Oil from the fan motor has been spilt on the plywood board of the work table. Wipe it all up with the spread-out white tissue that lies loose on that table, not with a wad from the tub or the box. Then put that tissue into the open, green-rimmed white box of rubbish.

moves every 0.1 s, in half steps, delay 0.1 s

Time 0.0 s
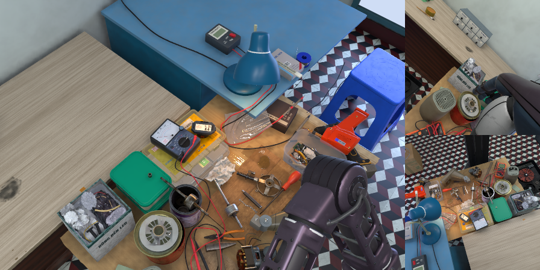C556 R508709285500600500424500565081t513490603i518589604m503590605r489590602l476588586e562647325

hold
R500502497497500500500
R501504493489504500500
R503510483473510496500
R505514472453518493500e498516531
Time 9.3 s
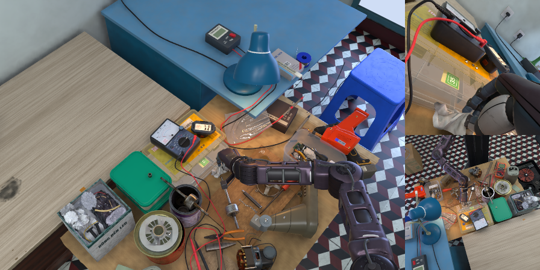C556 R530793416492599515457483589000t513537602i518547605m503546604r490542602l477544592e607735372

R513446544500514500500t501508497i499491497
R516446544503514500500
R517448542503512500500t502508497
R516446541501512501500m500499500r500499500l500499500
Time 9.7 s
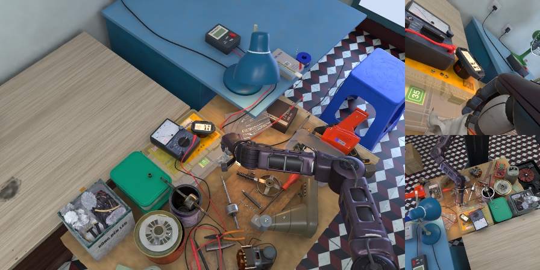C556 R532783425494598516466483592000t512537602i519545605m503546604r490542602l477544592e607731374

R510444535500510500500
R497444523
R486450509501504499500m500498499
R486468500
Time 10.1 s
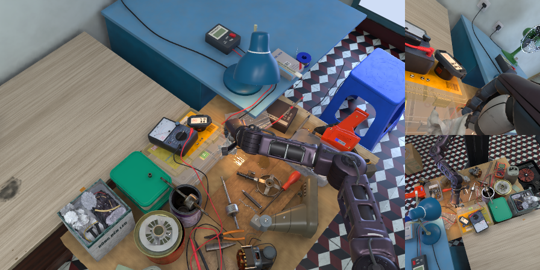C556 R533772431495599516471483594000t512537602i519545605m503545604r490541602l477543592e606727375

hold
Rt502509496
hold
hold
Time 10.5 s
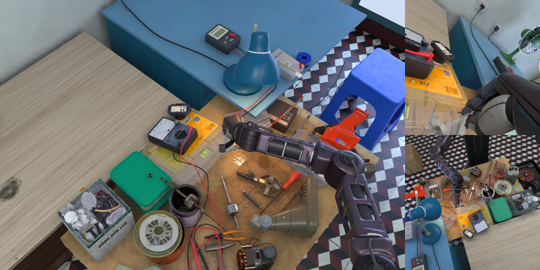C556 R532770431495598517472483594000t512537602i519545605m503545604r490541602l477543592e604726375

hold
hold
hold
R497506492e500498500
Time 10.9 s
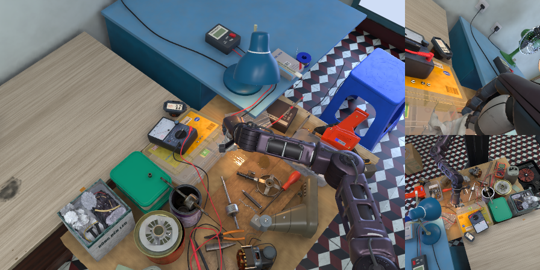C556 R532770431495598517472483594000t512537602i519545605m503545604r490541602l477543592e604727375

R496518484e500500500
R493524482
R493524482
R493526482
